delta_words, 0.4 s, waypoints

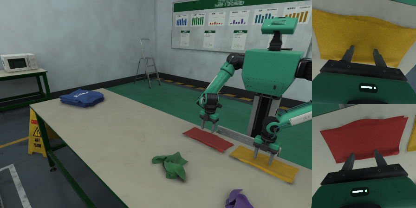R 336 580 1011, 0 100 1, 70 1 -71, 61. L 578 633 785, 0 100 0, 70 0 -71, 60. Base. Camera 1459, 0 37 93, 100 0 0

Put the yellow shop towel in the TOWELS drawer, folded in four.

R right 0 L down 1 near 2 B500500500
